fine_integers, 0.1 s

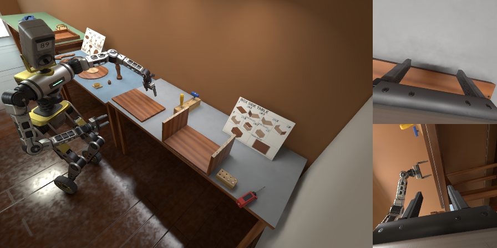R 287 143 749, 42 91 0, 0 0 -100, 60. L 475 561 807, 10 23 -97, 91 -41 0, 108. Base. Camera 1132 -801 1780, -16 73 -66, 95 29 9
28682,14281,74917,-15414,3355,-3374,5985,47542,56130,80672,-25105,-16237,-3169,10834,0,0,0

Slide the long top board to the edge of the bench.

28687,14279,74929,-15411,3357,-3374,5985,47543,56130,78573,-25106,-16235,-3168,10833,21,-5,0
